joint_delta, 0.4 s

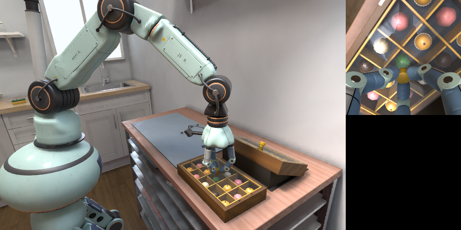R joints 45 41 90 6 45 -57, 374 -396 63, -2 -1 -100, 99 15 -2, 11, tips 0 -14 146, 12 7 146, -11 7 146. Torso joints 279. Base. Camera 28 -789 425, 44 84 -32, 87 -48 -8

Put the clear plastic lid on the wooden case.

R500500499500502500511t500494501i506503500m494504501
